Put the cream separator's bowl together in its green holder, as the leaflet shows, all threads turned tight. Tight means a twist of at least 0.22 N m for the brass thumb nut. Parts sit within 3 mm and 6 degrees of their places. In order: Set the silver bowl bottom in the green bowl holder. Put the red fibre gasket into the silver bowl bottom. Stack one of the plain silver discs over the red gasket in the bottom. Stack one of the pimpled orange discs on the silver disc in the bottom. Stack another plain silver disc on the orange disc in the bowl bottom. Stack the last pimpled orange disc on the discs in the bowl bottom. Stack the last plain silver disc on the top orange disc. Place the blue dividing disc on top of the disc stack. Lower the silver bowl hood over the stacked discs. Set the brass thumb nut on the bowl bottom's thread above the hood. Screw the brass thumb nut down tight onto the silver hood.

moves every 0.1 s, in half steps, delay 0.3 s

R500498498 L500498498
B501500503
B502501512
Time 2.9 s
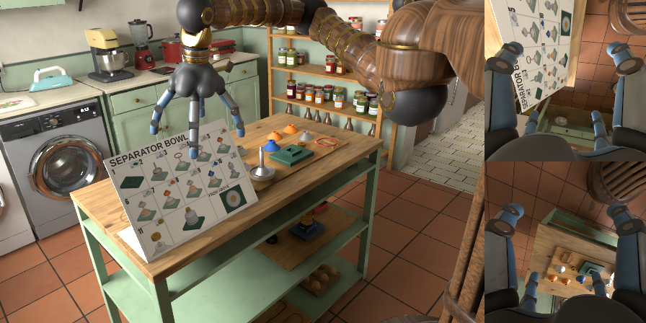C526 R638597588500600500405500468196t500390679i609500679m500609679r391500679e740540570 L466585466490599510599510503195t500610679i610500679m500390679r390500679e547526530

B504502523
B506503534
B508504544
B510505554
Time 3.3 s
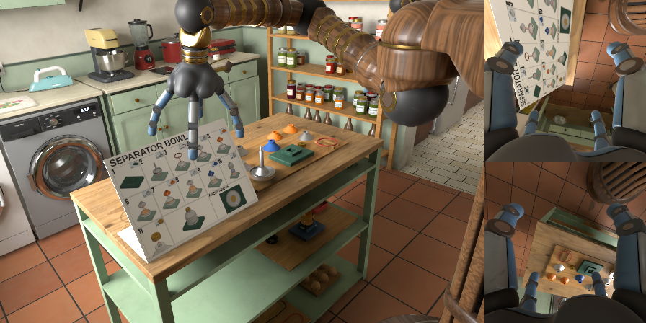C526 R635597588500600500406500466196t500390679i609500679m500609679r391500679e737540572 L465585464489599510599510504195t500610679i610500679m500390679r390500679e546526529

B511505562
R501498496 L501500496 B512506569
B513506573
B514507576
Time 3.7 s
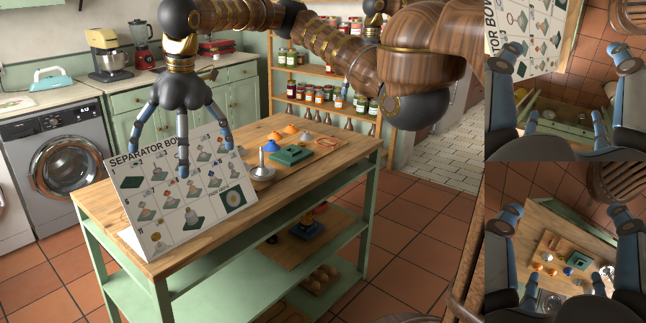C526 R608597588500600500412500452196t500390679i609500679m500609679r391500679e715540585 L459585439488599508598510519195t500610679i610500679m500390679r390500679e531526518

B514507578
B513507578
B513507575
B512506571
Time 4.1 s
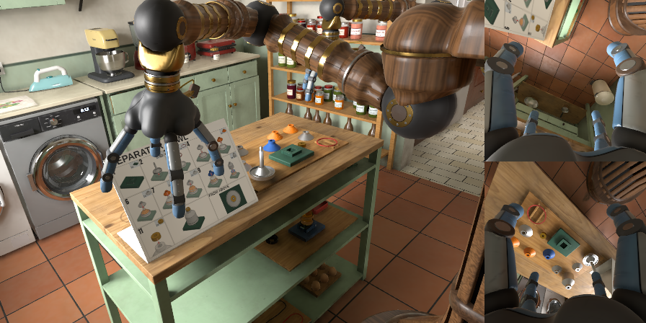C526 R569597579500600500425500434196t500390679i609500679m500609679r391500679e675540600 L457585401487599505591510541195t500610679i610500679m500390679r390500679e510526495

B511505565
B510505558
B509504549
B507503539
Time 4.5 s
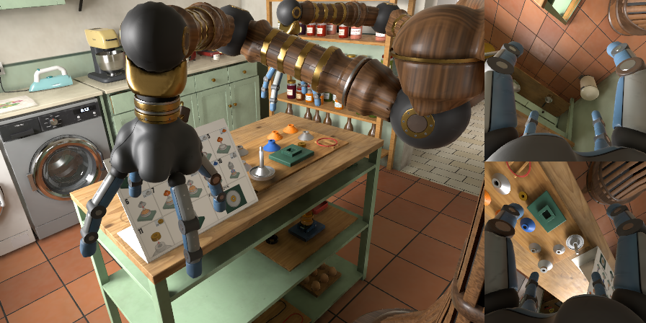C526 R532597562500600500442500419196t500390679i609500679m500609679r391500679e631540607 L463585363486599502580510560195t500610679i610500679m500390679r390500679e494526466

B505502528
B503502517
hold
hold
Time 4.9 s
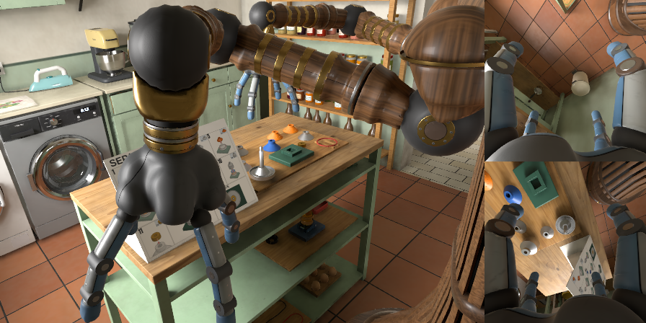C526 R512597548500600500453500412196t500390679i609500679m500609679r391500679e601540605 L471585341486599500571510570195t500610679i610500679m500390679r390500679e487526445

hold
hold
hold
hold
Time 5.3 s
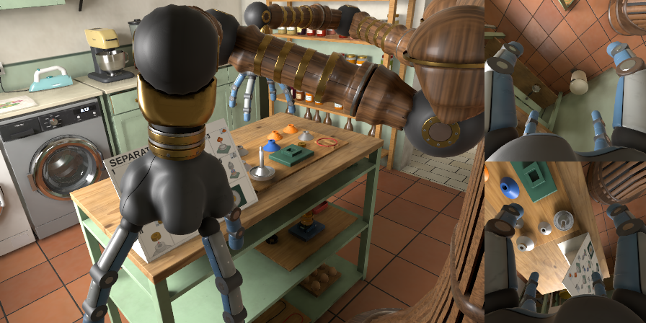C526 R510597545500600500455500411196t500390679i609500679m500609679r391500679e595540604 L473585338486599500569510572195t500610679i610500679m500390679r390500679e486526441

hold
hold
R502514500500494500500t500504500i496500500m500496500r504500500
R502534500500486500500t500509500i491500500m500491500r509500500
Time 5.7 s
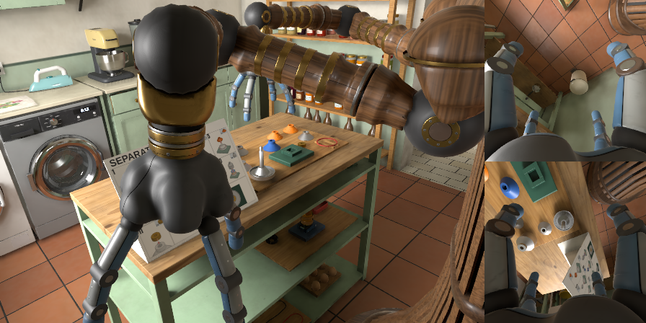C526 R510597546500600500455500411196t500390679i609500679m500609679r391500679e595540604 L473585338486599500569510572195t500610679i610500679m500390679r390500679e486526441

R500554500500476500500t500512500i488500500m500488500r512500500
R498566502500470500500t500510500i489500500m500489500r511500500e494542503
R498568502500466502500t500507500i489500500m500489500r511500500e497542504
R500566500500466502500t500505500i489500500m500489500r511500500e496542501
R502568500502474500500t500505500i489500500m500489500r511500500
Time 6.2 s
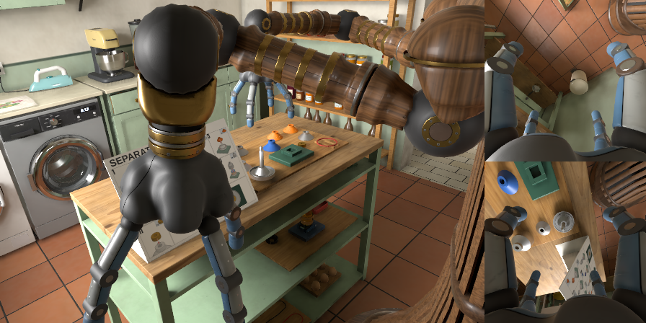C526 R510604546501600500465500406182t500399679i601500679m500601679r399500679e595545605 L473585338486599500569510572195t500610679i610500679m500390679r390500679e486526441

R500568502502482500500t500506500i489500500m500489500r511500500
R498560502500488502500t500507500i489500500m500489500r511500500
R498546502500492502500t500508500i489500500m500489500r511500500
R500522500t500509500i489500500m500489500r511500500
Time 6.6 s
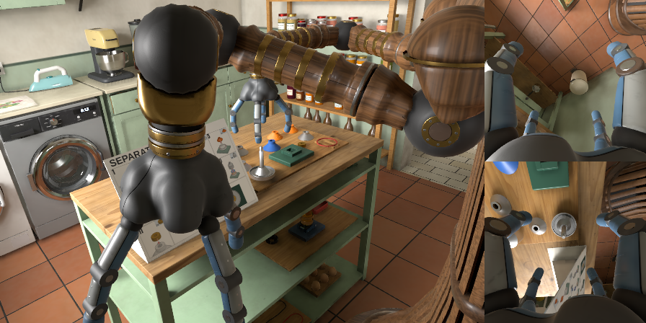C526 R509620546501600500488500401161t500408679i587500679m500587679r413500679e594554605 L473585338486599500569510572195t500610679i610500679m500390679r390500679e486526441

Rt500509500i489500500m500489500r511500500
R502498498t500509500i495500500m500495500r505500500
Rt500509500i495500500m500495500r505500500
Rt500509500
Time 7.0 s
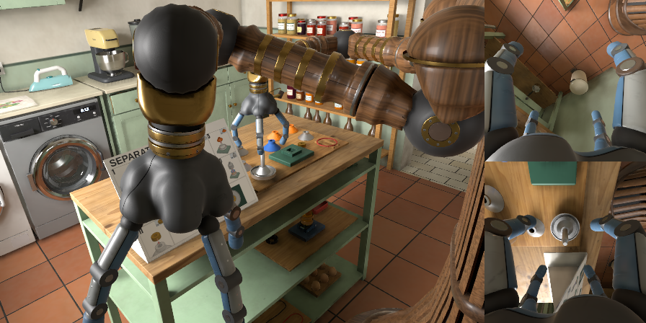C526 R508630547500600500495500400138t500417679i575500679m500575679r425500679e594560606 L473585338486599500569510572195t500610679i610500679m500390679r390500679e486526441

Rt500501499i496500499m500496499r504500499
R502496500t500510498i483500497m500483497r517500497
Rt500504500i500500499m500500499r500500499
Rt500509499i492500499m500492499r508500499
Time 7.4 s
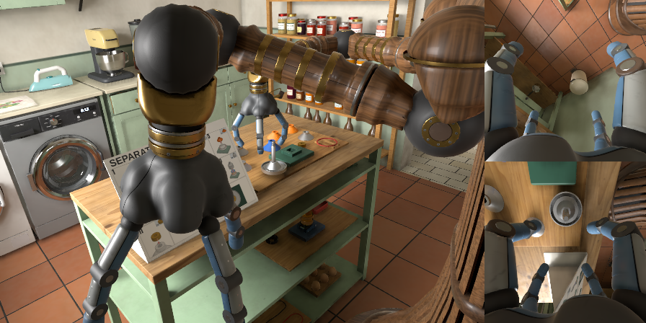C526 R508630547500600500495500400120t500428679i568500679m500568679r432500679e594560606 L473585338486599500569510572195t500610679i610500679m500390679r390500679e486526441

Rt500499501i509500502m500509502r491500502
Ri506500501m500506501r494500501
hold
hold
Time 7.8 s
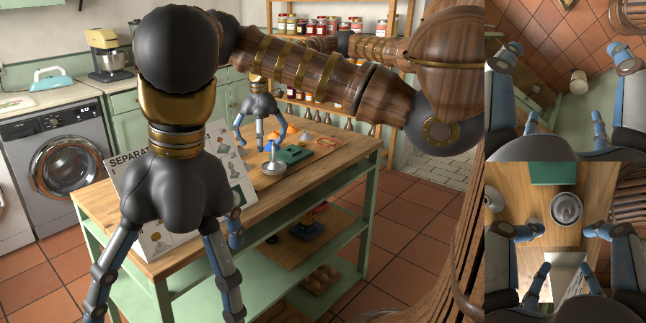C526 R508629547500600500494500400106t500435678i561500678m500561678r439500678e594560606 L473585338486599500569510572195t500610679i610500679m500390679r390500679e486526441

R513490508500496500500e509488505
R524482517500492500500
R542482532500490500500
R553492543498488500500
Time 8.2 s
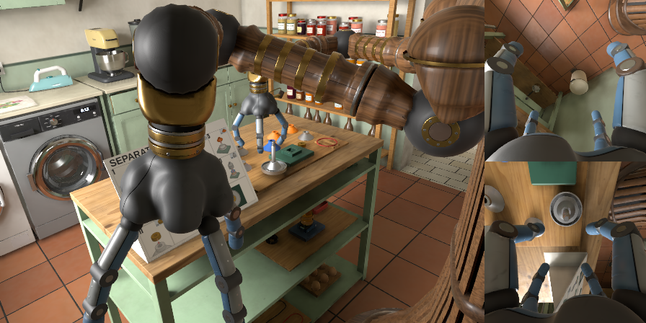C526 R508630547500600500494500400113t500434679i566500679m500566679r434500679e594560606 L473585338486599500569510572195t500610679i610500679m500390679r390500679e486526441

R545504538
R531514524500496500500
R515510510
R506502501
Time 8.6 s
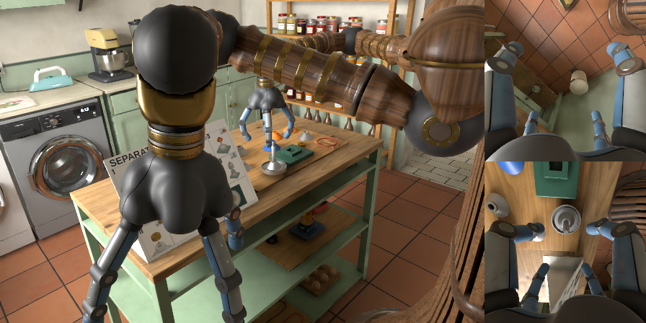C526 R515627552500600500501500400114t500434679i567500679m500567679r433500679e604558609 L473585338486599500569510572195t500610679i610500679m500390679r390500679e486526441

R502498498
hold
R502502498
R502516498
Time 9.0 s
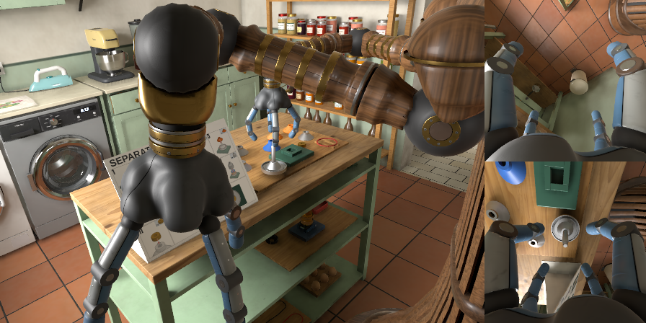C526 R520629557500600500504500400114t500434679i567500679m500567679r433500679e610560611 L473585338486599500569510572195t500610679i610500679m500390679r390500679e486526441

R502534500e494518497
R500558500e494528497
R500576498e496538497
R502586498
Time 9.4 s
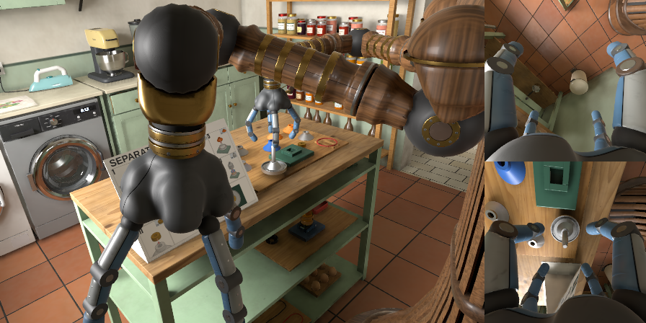C526 R520630556500600500504500400114t500434679i567500679m500567679r433500679e609561611 L473585338486599500569510572195t500610679i610500679m500390679r390500679e486526441

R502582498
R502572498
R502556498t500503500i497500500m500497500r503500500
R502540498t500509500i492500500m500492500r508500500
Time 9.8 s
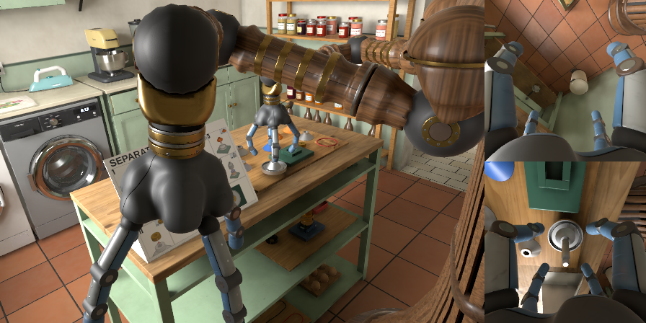C526 R520646557500600500504500400114t500434679i567500679m500567679r433500679e609569610 L473585338486599500569510572195t500610679i610500679m500390679r390500679e486526441

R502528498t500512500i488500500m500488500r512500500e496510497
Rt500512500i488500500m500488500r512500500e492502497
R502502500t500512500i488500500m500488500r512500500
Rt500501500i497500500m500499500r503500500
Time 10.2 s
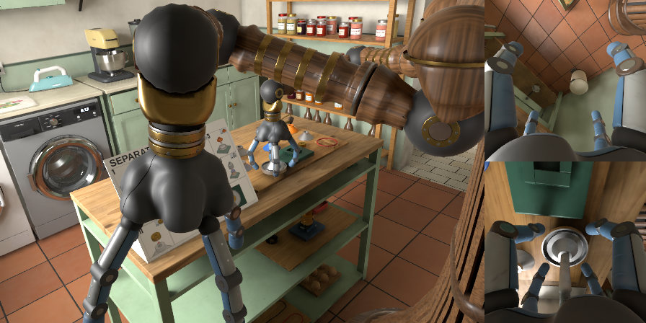C526 R520659556500600500504500400111t500435679i566500679m500566679r434500679e609577609 L473585338486599500569510572195t500610679i610500679m500390679r390500679e486526441

Rt500508497i489500497m500488497r511500497
R502496498t500516494i478500493m500477493r523499493
R502482498t500523492i470500489m500468489r531500489
R503464504500502500500
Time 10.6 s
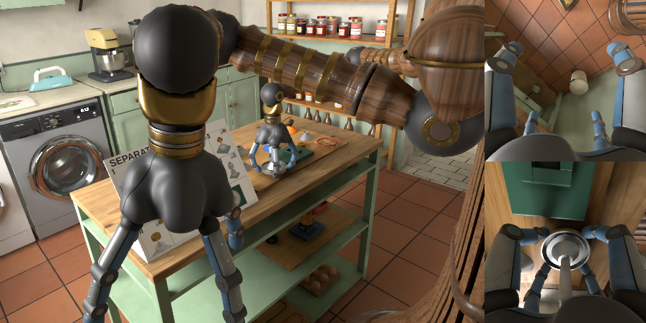C526 R520661557500600500504500400092t500445680i556500679m500556680r444500680e609577609 L473585338486599500569510572195t500610679i610500679m500390679r390500679e486526441

R513448522t500521493i471499490
R525442542
R536458561e551472513
R539480572e557480512
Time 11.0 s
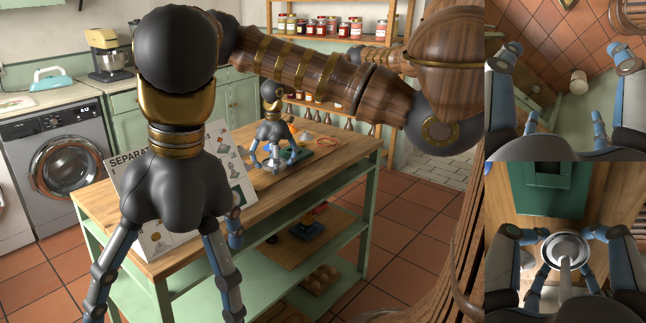C526 R521657558500600500503500400090t500446678i554501678m500555679r445500679e610576609 L473585338486599500569510572195t500610679i610500679m500390679r390500679e486526441

R533494559
R523498539
R512498518
hold
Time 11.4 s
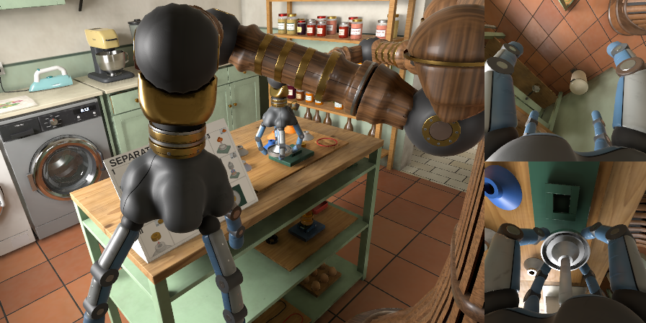C526 R527650569500600500503500400090t500446678i554501678m500555679r445500679e622570612 L473585338486599500569510572195t500610679i610500679m500390679r390500679e486526441

hold
hold
hold
hold
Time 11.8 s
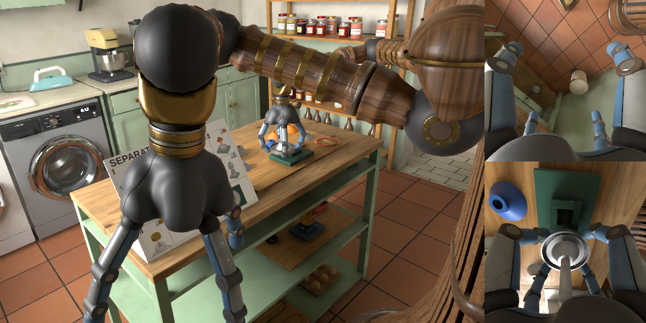C526 R530650575500600500503500400090t500446678i554501678m500555679r445500679e627570613 L473585339486599500569510572195t500610679i610500679m500390679r390500679e486526441

R513498512
R525500525
R537500537
R543500542e546494502
R537500537
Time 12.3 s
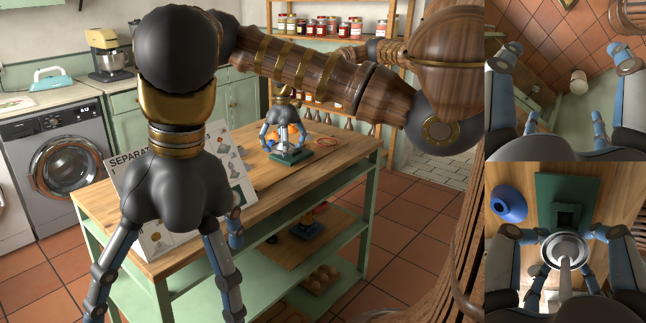C526 R531650577500600500503500400090t500446678i554501678m500555679r445500679e628570613 L473585338486599500569510572195t500610679i610500679m500390679r390500679e486526441

R529500528
R516498514
R505496505
hold
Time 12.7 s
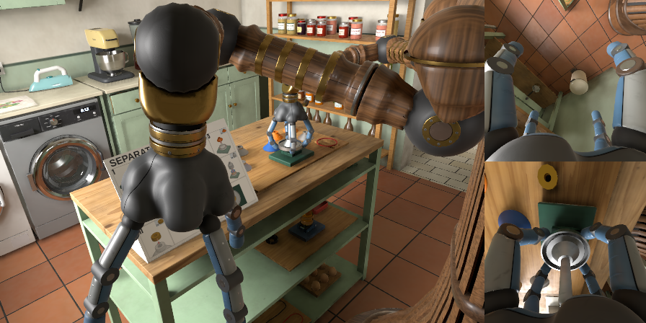C526 R540651585500600500503500400090t500446678i554501678m500555679r445500679e639569613 L473585339486599500569510572195t500610679i610500679m500390679r390500679e486526441

hold
hold
hold
R501496496
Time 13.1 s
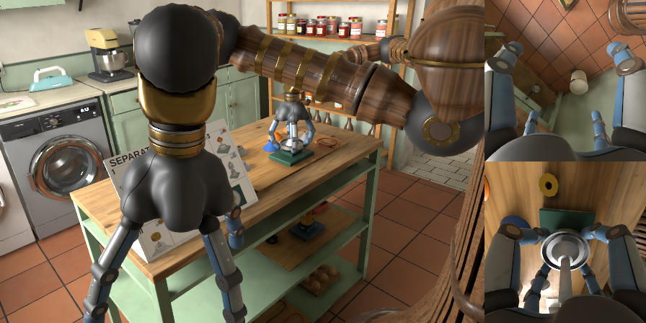C526 R541651587500600500503500400090t500446678i554501678m500555679r445500679e641569613 L473585339486599500569510572195t500610679i610500679m500390679r390500679e486526441

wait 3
R502498498
R502502498
R501506496
R501508496
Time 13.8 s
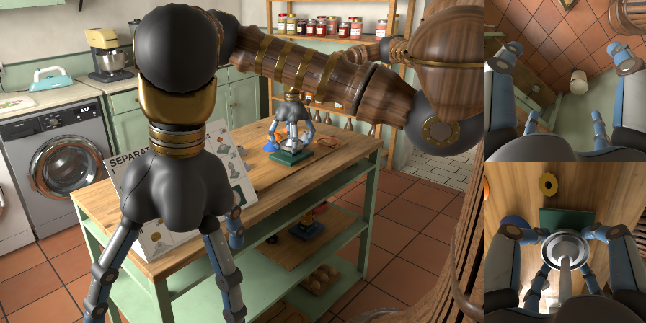C526 R541651586500600500503500400090t500446678i554501678m500555679r445500679e641569613 L473585339486599500569510572195t500610679i610500679m500390679r390500679e486526441

R502508498
R502508498
R502508498
R503508496
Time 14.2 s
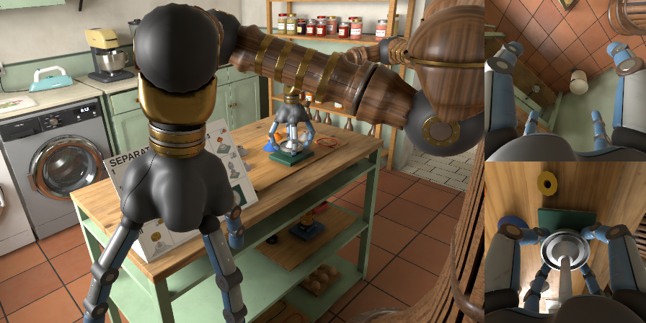C526 R541654586500600500503500400090t500446678i554501678m500555679r445500679e641570613 L473585339486599500569510572195t500610679i610500679m500390679r390500679e486526441

R503504496
hold
hold
R500498498t500516496i478499494m500476493r523500493
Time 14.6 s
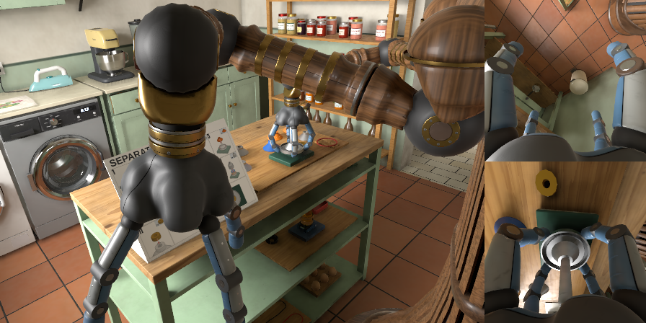C526 R541656586500600500503500400089t500446678i554500678m500555679r445500679e641572613 L473585339486599500569510572195t500610679i610500679m500390679r390500679e486526441

R500496498t500505499i492500499m500492499r508500499
Rt500499500i501500500m500501500r499500500
R502492498i500500499m499500500
R504476499i500500499m500501500
R510454503t500499500i501500500m500501500r499500500e504470503
R532442520500502500500t500496500i504500501m501504500r497500500
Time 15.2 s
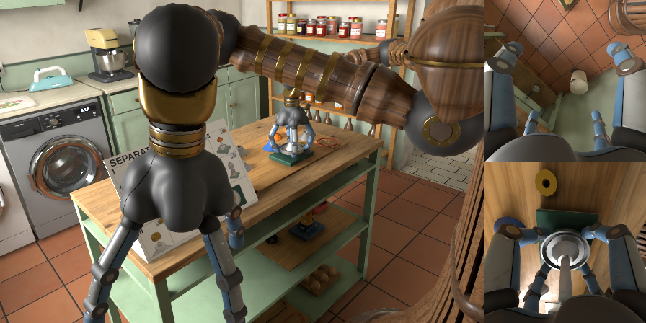C526 R541656586500600500503500400093t500444679i556500679m500557679r443500679e641572613 L473585339486599500569510572195t500610679i610500679m500390679r390500679e486526441

R560442538500504500500t500494500i506500501m500504500r495500500
R580464549500506500500i505500500r496500500
R589488558500506500500e591486486
R593502561498506498500m500501500
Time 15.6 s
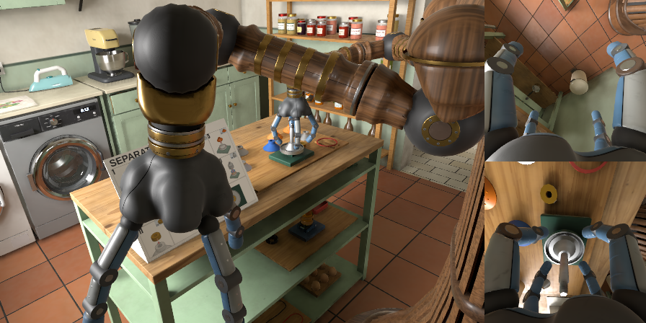C526 R545646590500600500502500400098t500442679i558500679m500559679r441500679e645567613 L473585338486599500569510572195t500610679i610500679m500390679r390500679e486526441

R593506561500506498500
R591512560500506500500
R585520556500504500500e574504471
R567524541
